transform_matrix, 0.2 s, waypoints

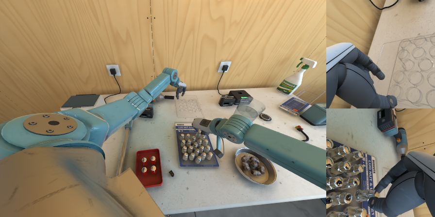R 522 155 80, 38 4 -93, -2 100 4, 4, tips 15 34 124, 16 60 125, 7 45 62. L 699 416 69, 0 0 -100, -100 0 0, 22, tips 15 -21 125, 15 -72 126, 6 -44 74. Base. Head 45 43. Camera 166 58 534, 52 52 -68, 71 -71 0
right matrix: -0.926 -0.020 0.376 0.522 -0.005 0.999 0.041 0.155 -0.377 0.036 -0.926 0.080; gripper: 0.004; thumb: 0.015 0.034 0.124; index: 0.016 0.060 0.125; middle: 0.007 0.045 0.062
left matrix: 0.001 -1.000 0.002 0.699 -1.000 -0.001 -0.003 0.416 0.003 -0.002 -1.000 0.069; gripper: 0.022; thumb: 0.015 -0.021 0.125; index: 0.015 -0.072 0.126; middle: 0.006 -0.044 0.074
base: 0.000 0.000 0.000
head: 0.784 0.749

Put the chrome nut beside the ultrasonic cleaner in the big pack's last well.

right matrix: -0.923 -0.023 0.384 0.523 -0.008 0.999 0.041 0.155 -0.385 0.035 -0.922 0.060; gripper: 0.000; thumb: 0.017 0.048 0.119; index: 0.018 0.046 0.119; middle: 0.007 0.045 0.063
left matrix: 0.000 -1.000 0.002 0.699 -1.000 0.000 -0.002 0.416 0.002 -0.002 -1.000 0.069; thumb: 0.015 -0.022 0.125; middle: 0.006 -0.043 0.074
